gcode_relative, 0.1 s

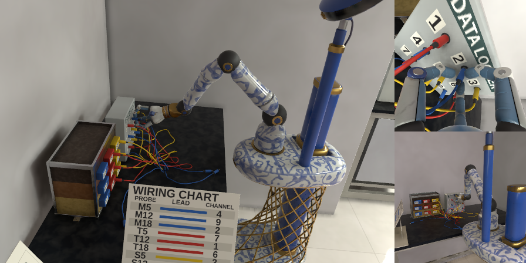R 691 -174 167, 92 -18 -34, 1 -88 48, 20, tips 0 -18 132, 15 9 132, -16 9 132. Base. Camera 677 1334 990, -17 -85 -50, -99 15 7

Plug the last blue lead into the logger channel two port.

G91 G1 X0.0 Y0.0 Z0.0 A0.0 B0.0 C0.0 S11.6
M100 (thumb) 0.0 1.4 -0.4
M100 (index) -1.1 -0.5 -0.3
M100 (middle) 1.1 -0.2 -0.4
